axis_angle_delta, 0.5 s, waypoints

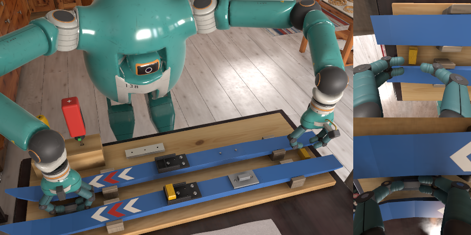R 555 -277 25, 0 0 -100, -2 100 0, 26, tips 0 -24 129, 12 19 130, -12 20 130. L 550 406 63, -1 0 -100, -5 -100 0, 29, tips 0 24 130, 12 -22 131, -12 -23 131. Base. Camera 1081 -134 740, -73 20 -65, 26 96 -1

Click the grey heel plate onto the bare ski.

right position: 0.3 0.0 0.7; rotation: 0.19 0.68 -0.71 0.7; gripper: 1.1; thumb: 0.0 0.4 -0.1; index: 0.0 -0.2 -0.1; middle: 0.0 -0.3 -0.1
left gripper: 3.0; thumb: 0.0 0.1 0.0; index: 0.0 -0.1 0.1; middle: 0.0 0.1 0.0
base: 0.0 0.0 0.0
